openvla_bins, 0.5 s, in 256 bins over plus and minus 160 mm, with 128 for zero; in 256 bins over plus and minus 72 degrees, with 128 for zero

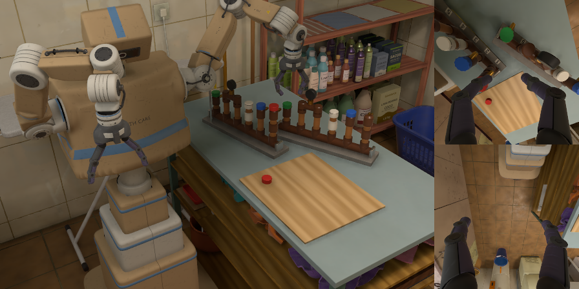R -257 66 1246, 3 85 53, 87 -29 40, 126, tips 0 -74 146, 0 74 147. L 274 -197 1773, 4 80 60, 100 -5 0, 52, tips 0 35 146, 0 -34 146. Base. Camera 1826, -4 -85 -53

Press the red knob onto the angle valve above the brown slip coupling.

128 128 128 128 128 128 255 128 128 128 128 128 128 108 193 63 139 148 136 105 128 128 128 128 128 128 128 128 128
